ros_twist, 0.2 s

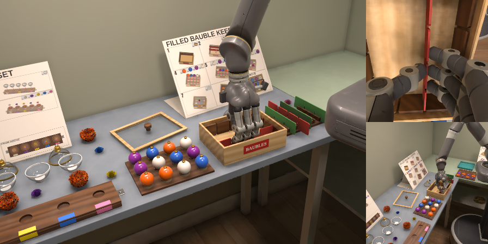R 455 103 857, -10 2 -100, -96 25 10, 0, tips 0 -12 175, 30 9 178, 0 9 178, -30 9 178. Base. Camera -213 811 1455, 70 -51 -49, -62 -78 -7

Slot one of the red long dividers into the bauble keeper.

twist: {linear: {x: 0.000, y: 0.000, z: 0.000}, angular: {x: 0.00, y: 0.00, z: 0.00}}
gripper: {position: 0.000}
thumb: {thumb_x: 0.000, thumb_y: -0.061, thumb_z: 0.021}
index: {index_x: 0.000, index_y: 0.033, index_z: 0.008}
middle: {middle_x: 0.000, middle_y: 0.033, middle_z: 0.008}
ring: {ring_x: 0.000, ring_y: 0.033, ring_z: 0.008}
cmd_vel: {linear: {x: 0.000, y: 0.000}, angular: {z: 0.00}}
